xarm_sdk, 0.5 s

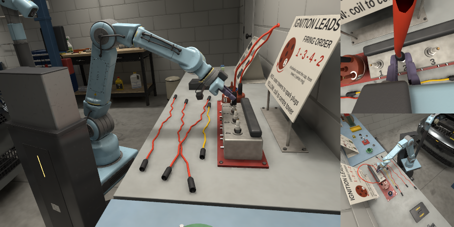R 197 -571 146, 16 -71 -68, -98 -22 -1, 15. Base. Camera -602 -761 409, 81 46 -37, 46 -88 -9
arm.set_servo_cartesian([196.8, -570.7, 146.1, -179.1, -47.0, -78.2])
arm.set_gripper_position(178)
base.move(0.0, 0.0, 0.0)

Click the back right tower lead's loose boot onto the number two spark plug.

arm.set_servo_cartesian([196.2, -570.8, 120.0, -179.2, -46.8, -78.2])
arm.set_gripper_position(2)
base.move(-0.2, -0.1, 0.0)
